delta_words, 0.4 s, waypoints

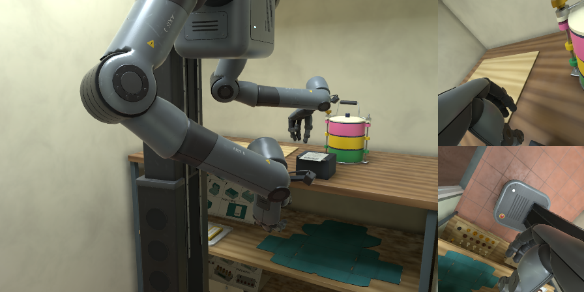R 157 358 879, 46 36 81, -38 91 -18, 35, tips 17 21 124, 26 72 125, 6 73 124, -15 73 121. L 319 285 1446, 0 100 -1, 43 -1 -90, 32, tips 17 -23 124, 26 -71 125, 6 -71 124, -13 -40 67. Base. Camera 1244, 0 21 98, 100 1 0

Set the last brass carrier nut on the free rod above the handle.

R right 0 close 1t500500500i500500500m500500500r500500500 L left 94 down 23 away 56 ccw 13 close 1t500500500i500501500m500500500r500500500 B500500500
